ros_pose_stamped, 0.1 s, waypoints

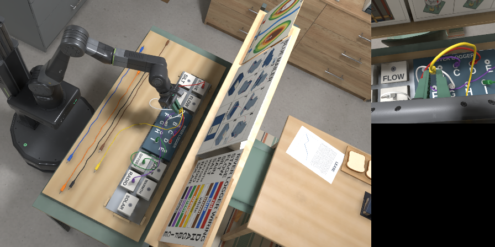R 733 110 167, 55 -3 -84, -5 -100 0, 11. Base. Camera 859 -644 1667, -4 43 -90, 90 41 16
pose: {position: {x: 0.7326, y: 0.1103, z: 0.1673}, orientation: {x: 0.958, y: -0.026, z: 0.286, w: 0.008}}
gripper: {position: 0.0107}
base: {forward: 0.0000, left: 0.0000, turn_left: 0.000}

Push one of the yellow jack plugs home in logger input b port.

pose: {position: {x: 0.7440, y: 0.0984, z: 0.1411}, orientation: {x: 0.960, y: -0.039, z: 0.278, w: 0.011}}
gripper: {position: 0.0000}
base: {forward: 0.0000, left: 0.0001, turn_left: 0.001}
